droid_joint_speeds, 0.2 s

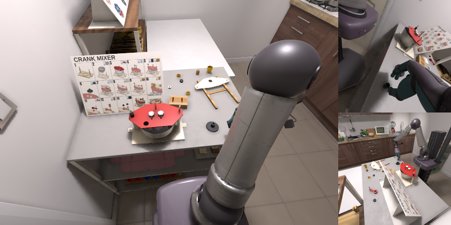R joints 27 29 -29 103 38 85 -152, 341 -210 59, 0 0 -100, 15 99 0, 28, tips 15 26 125, 24 68 126, 7 69 125, -10 40 66, -21 39 60. Torso joints 614. Base. Camera 17 143 634, 62 -7 -78, -11 -99 0

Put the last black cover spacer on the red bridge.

[0.00, 0.00, -0.01, 0.00, 0.00, 0.00, 0.00, 0.71, 0.000, 0.000, 0.000, 0.000, 0.000, 0.000, 0.000, 0.000, 0.000, 0.000, 0.000, 0.000, 0.000, 0.000, 0.000, 0.000, 0.000, 0.000, 0.00]
